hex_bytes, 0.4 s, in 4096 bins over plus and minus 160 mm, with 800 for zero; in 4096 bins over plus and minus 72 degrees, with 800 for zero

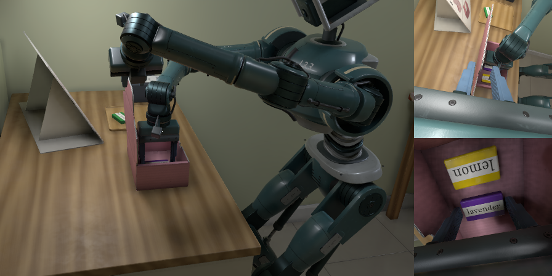R -97 639 1139, 0 100 0, -97 0 -26, 76. L -148 356 1011, -16 71 69, 96 -4 27, 28. Base. Camera 1464, 3 44 90, 100 -7 0

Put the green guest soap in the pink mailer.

8048017588008008003C3800800800800800800BEE800800800
